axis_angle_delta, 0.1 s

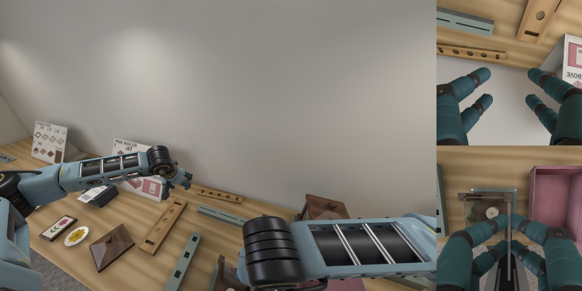R 302 1 1090, 23 -1 -97, 2 -100 2, 0, tips 18 -6 129, 19 6 130, -19 6 130, -19 -7 129. L 504 345 1071, 46 11 -88, -24 97 0, 41, tips 19 29 131, 19 -29 131, -19 -29 131, -19 29 131. Base. Head 21 30. Camera 138 34 1522, 81 30 -51, 35 -94 0

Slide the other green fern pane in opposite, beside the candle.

right position: 0.0 0.0 -0.8; rotation: 0.88 -0.47 0.02 0.1; gripper: 0.1; thumb: 0.0 2.5 -1.6; index: 0.0 -3.6 -2.9; middle: 0.0 -3.6 -2.9; ring: 0.0 3.4 -2.7
left position: 0.0 0.0 0.0; gripper: 4.2; thumb: 0.0 0.0 0.0; index: 0.0 0.0 0.0; middle: 0.0 -0.1 0.0; ring: 0.0 0.0 0.0
base: 0.0 0.0 0.0
